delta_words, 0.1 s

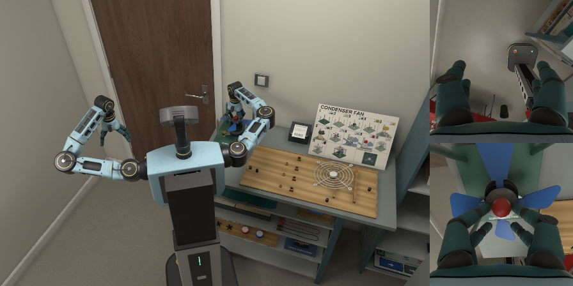R 74 1308 1593, 0 100 0, 91 0 -41, 34, tips 19 -25 131, 19 25 131, -19 25 131, -19 -25 131. L -536 1143 1257, 0 100 0, 98 0 18, 112, tips 19 66 131, 19 -66 131, -19 -66 131, -19 66 131. Base. Camera 1457, -2 69 73, 100 4 0

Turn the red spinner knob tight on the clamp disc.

R right 13 down 1 near 1 tipnear 1 ccw 38 open 1i500500500m500500500r500500500 L right 0r500500500 B500500500
